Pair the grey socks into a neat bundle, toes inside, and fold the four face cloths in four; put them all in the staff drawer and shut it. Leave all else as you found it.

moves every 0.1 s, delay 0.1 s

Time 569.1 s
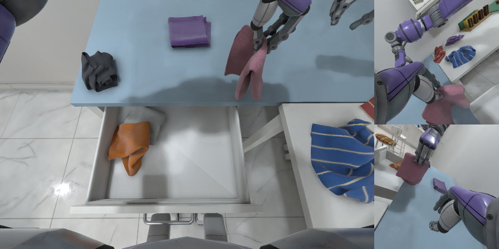C569 R599568342494600503406493533030t515524624i521570626m504569625r487570622e620535265 L545563314508600500401507509004t515465625i523447626m503446625r488453621e445527306 E500569

L516499471501503499500e508467500
Re500500500 L516501470501503499500e512430495
L515503471500502500500e519420488
L514505473500502500500e525437484
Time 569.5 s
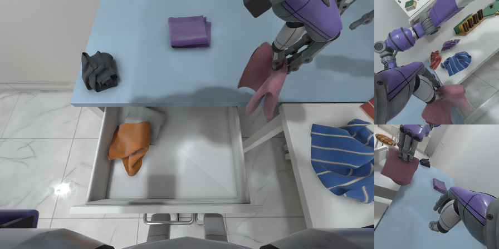C569 R599568342494600503406493533030t515524624i521570626m504569625r487570622e620535265 L552563302509600501401508512004t515465625i523447626m503446625r488453621e451504304 E500569

L515506472500502499500e530451482
L514508474500502499500e529466484
L513510478500503499500e527478487
L510513484e523488491
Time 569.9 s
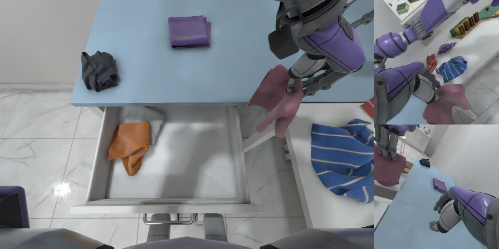C569 R599567342494600503406493533030t515524624i521570626m504569625r487570622e620535265 L558567291510600501402510516004t515465625i523446626m503446625r488453621e463488297 E500569

L508518490501501500500e522494493
L506521494e520499495
L505524495e520502496
L504521497e516503498
